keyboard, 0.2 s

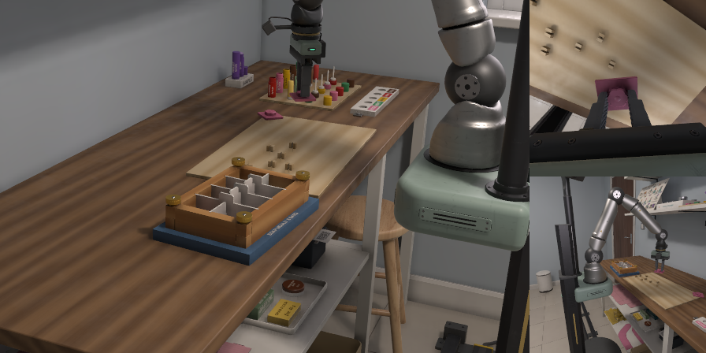R 107 491 1865, 1 100 1, -20 -1 98, 27. Base. Camera 639, 1 36 93, 100 -4 0

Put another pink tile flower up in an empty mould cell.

> a8 s53 q7 x27
